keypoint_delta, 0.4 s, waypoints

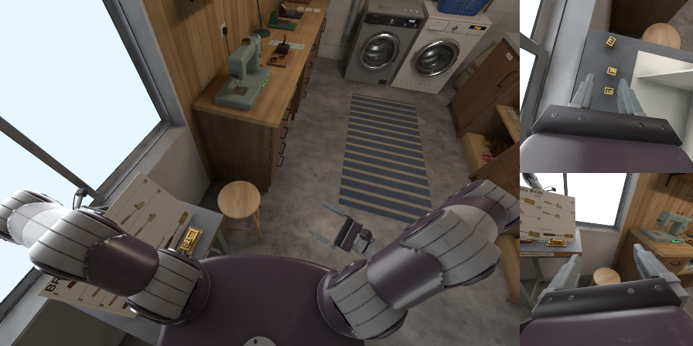R 198 647 276, -81 7 59, 52 -38 77, 94. L -598 764 356, 8 82 57, 97 8 -24, 43. Base. Camera 885, 0 81 58, 100 0 0

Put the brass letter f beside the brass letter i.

R500500500499500501500500500 L501557492515495496515504497 B500500500
